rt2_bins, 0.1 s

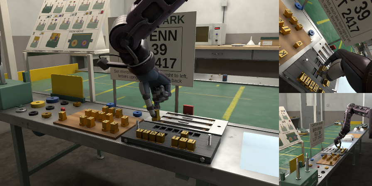R 419 -148 65, -11 -23 -97, 99 -1 -11, 5, tips 12 26 105, 13 50 105, 5 37 56, -8 35 50, -18 34 45. Base. Camera -54 -371 242, 84 48 -24, 49 -87 -1

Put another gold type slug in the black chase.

0 127 117 125 127 128 127 255 128 128 128 128 128 128 128 128 128 128 128 128 128 128 128 128 128 128
